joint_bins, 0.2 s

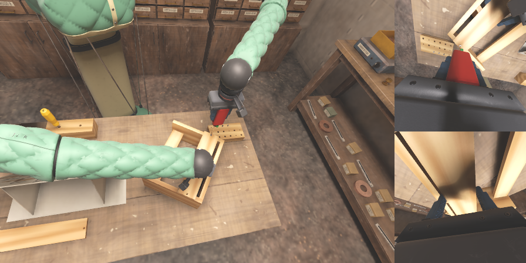R joints 79 21 -106 81 103 -60 -68, 786 61 146, -19 29 -94, -84 -54 0, 69. L joints 75 48 -87 112 -102 87 40, 702 193 292, -1 0 -100, -41 -91 0, 42. Torso joints 888. Base. Camera 950 -182 868, -35 39 -85, 58 80 13

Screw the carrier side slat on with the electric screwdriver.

128 128 128 128 128 128 128 137 128 128 128 128 128 128 128 74 128 128 128 128
